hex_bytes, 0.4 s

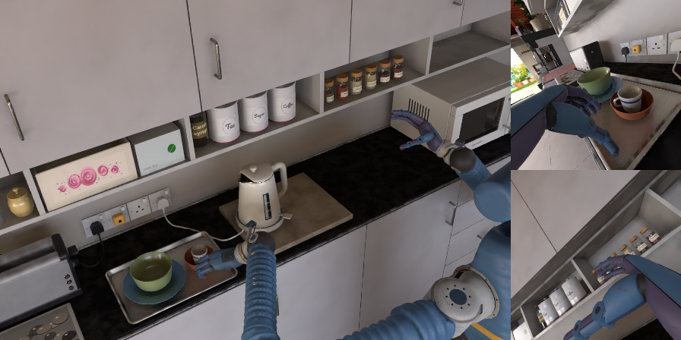R 426 979 1559, -98 -17 -9, -2 -41 91, 116, tips 15 -27 139, 23 111 142, 6 111 142, -11 111 137. L -210 1295 1263, -30 88 37, 94 21 26, 71, tips 15 2 143, 23 -84 142, 6 -84 142, -10 -84 137. Camera 2210, -4 58 81, 100 6 0

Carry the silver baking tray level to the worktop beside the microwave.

7EE7ED82781E7EB7E00008008138068007ED8008007ED8008007ED8007E880A8317FF800801649800800800800800800800800800800800800
